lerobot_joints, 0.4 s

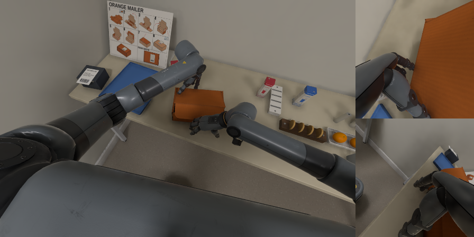R joints 28 53 -61 119 62 -49 -29, 414 -49 47, 6 -1 -100, 2 100 -1, 96, tips 16 -13 122, 29 105 124, 6 107 124, -18 106 122. L joints 45 20 -44 75 40 -81 9, 618 68 92, -28 27 -92, -76 53 38, 70, tips 15 15 121, 28 -98 126, 6 -44 75, -13 -40 66. Torso joints 734. Base. Camera 116 13 671, 49 10 -87, 21 -98 0
{"right_j1.pos": 28.0, "right_j2.pos": 52.8, "right_j3.pos": -61.4, "right_j4.pos": 119.4, "right_j5.pos": 62.3, "right_j6.pos": -48.6, "right_j7.pos": -29.2, "right_grip.pos": 100, "right_thumb_x.pos": 16.4, "right_thumb_y.pos": -12.6, "right_thumb_z.pos": 121.7, "right_index_x.pos": 28.9, "right_index_y.pos": 104.7, "right_index_z.pos": 123.9, "right_middle_x.pos": 5.6, "right_middle_y.pos": 106.9, "right_middle_z.pos": 124.4, "right_ring_x.pos": -17.9, "right_ring_y.pos": 106.0, "right_ring_z.pos": 121.6, "left_j1.pos": 45.0, "left_j2.pos": 20.0, "left_j3.pos": -43.7, "left_j4.pos": 75.2, "left_j5.pos": 39.6, "left_j6.pos": -80.9, "left_j7.pos": 9.2, "left_grip.pos": 73, "left_thumb_x.pos": 15.1, "left_thumb_y.pos": 15.3, "left_thumb_z.pos": 120.8, "left_index_x.pos": 28.2, "left_index_y.pos": -97.9, "left_index_z.pos": 125.7, "left_middle_x.pos": 5.6, "left_middle_y.pos": -44.0, "left_middle_z.pos": 74.7, "left_ring_x.pos": -13.1, "left_ring_y.pos": -40.5, "left_ring_z.pos": 66.4, "t1.pos": 733.6, "forward.pos": 0.0, "left.pos": 0.0, "turn_left.pos": 0.0}

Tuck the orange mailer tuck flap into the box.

{"right_j1.pos": 30.7, "right_j2.pos": 53.5, "right_j3.pos": -59.0, "right_j4.pos": 120.7, "right_j5.pos": 65.4, "right_j6.pos": -51.2, "right_j7.pos": -27.6, "right_grip.pos": 100, "right_thumb_x.pos": 16.4, "right_thumb_y.pos": -13.0, "right_thumb_z.pos": 122.3, "right_index_x.pos": 29.0, "right_index_y.pos": 105.8, "right_index_z.pos": 123.7, "right_middle_x.pos": 5.6, "right_middle_y.pos": 107.4, "right_middle_z.pos": 124.5, "right_ring_x.pos": -17.9, "right_ring_y.pos": 108.9, "right_ring_z.pos": 120.6, "left_j1.pos": 48.7, "left_j2.pos": 18.0, "left_j3.pos": -44.8, "left_j4.pos": 69.8, "left_j5.pos": 42.3, "left_j6.pos": -83.7, "left_j7.pos": 6.5, "left_grip.pos": 58, "left_thumb_x.pos": 17.9, "left_thumb_y.pos": 11.9, "left_thumb_z.pos": 122.5, "left_index_x.pos": 27.4, "left_index_y.pos": -92.8, "left_index_z.pos": 126.9, "left_middle_x.pos": 5.6, "left_middle_y.pos": -44.0, "left_middle_z.pos": 74.0, "left_ring_x.pos": -13.2, "left_ring_y.pos": -40.5, "left_ring_z.pos": 66.0, "t1.pos": 733.4, "forward.pos": -0.1, "left.pos": 0.0, "turn_left.pos": 0.0}
